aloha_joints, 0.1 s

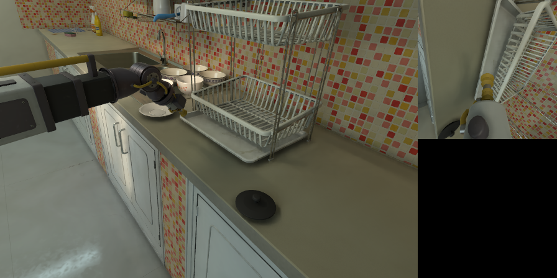R joints -9 92 51 51 -1 -48 69, 755 114 960, 68 10 -72, 61 48 64, 40. Torso joints 583. Camera 358 -513 1296, 54 67 -50, 80 -60 6
[-0.164, 1.599, 0.051, 0.051, -0.022, -0.837, 1.207, 1.00, 0.583]

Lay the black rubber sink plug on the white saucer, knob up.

[-0.083, 1.574, 0.036, 0.036, -0.038, -0.713, 1.139, 1.00, 0.583]
